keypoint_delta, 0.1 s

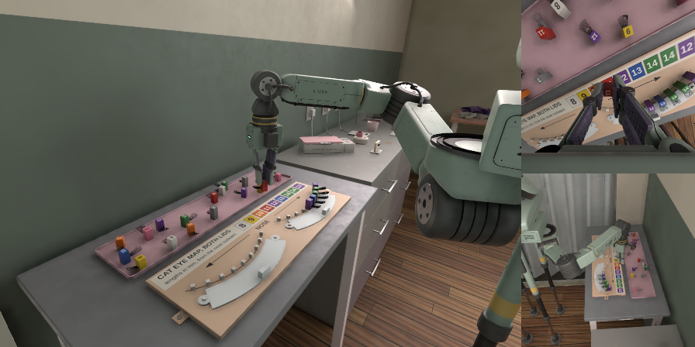R 10 306 712, -1 100 1, 90 1 44, 14. Base. Camera 391, 0 38 92, 100 -1 0

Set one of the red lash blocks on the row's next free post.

R521500491514500491489500504 B500500500
